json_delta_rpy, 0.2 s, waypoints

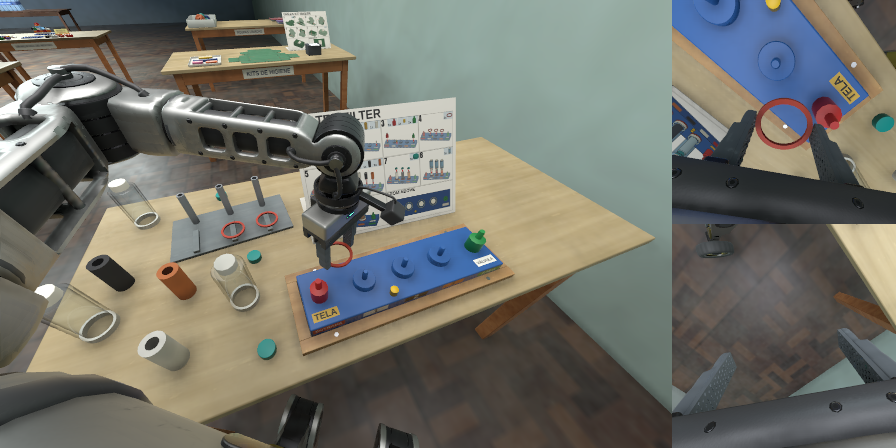R 330 -431 228, 1 0 -100, 100 9 1, 110. L 378 87 118, 0 1 -100, -91 42 0, 58. Base. Head 15 46. Camera 118 21 464, 67 18 -72, 26 -97 0

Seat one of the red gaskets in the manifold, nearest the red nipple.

{"right": {"position": {"x": 0.0, "y": 0.0, "z": 0.4}, "rotation": {"roll": 0.1, "pitch": 0.0, "yaw": 0.0}}, "left": {"position": {"x": -2.5, "y": -45.1, "z": -13.0}, "rotation": {"roll": -0.3, "pitch": 0.0, "yaw": 0.0}, "grip": 0.50}, "head": {"pan": -0.1, "tilt": 0.0}}
